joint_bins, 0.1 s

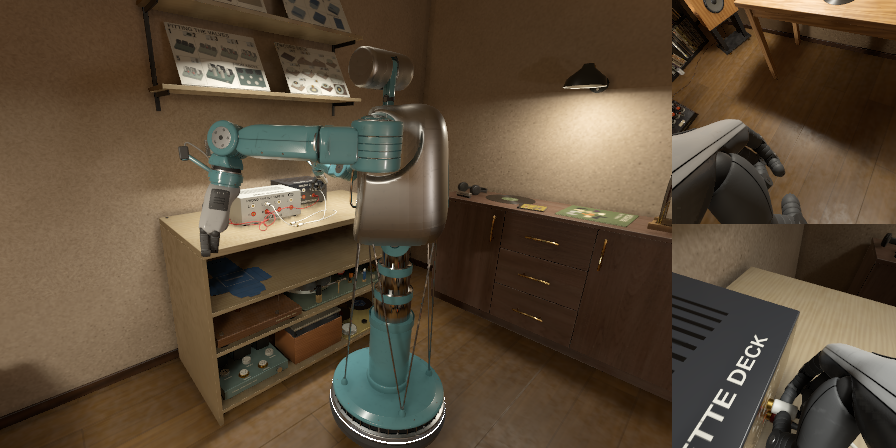R joints 53 17 42 54 141 76 -84, 537 -630 900, 52 -5 -85, -57 -76 -31, 1, tips 15 35 105, 19 56 107, 7 45 63. L joints 100 106 -94 106 -103 84 -56, 335 593 1028, 43 -33 -84, 38 -78 50, 13, tips 17 -27 106, 17 -66 108, 6 -44 74. Torso joints 345. Base. Camera -103 1153 1276, 26 -92 -29, -96 -28 1

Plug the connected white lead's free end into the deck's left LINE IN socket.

127 127 128 131 128 129 127 0 128 128 128 128 128 128 128 128 128 128 128 128 128 128 128 128 34 128 128 128 128 128 128 128 128 128 128 128 128 128
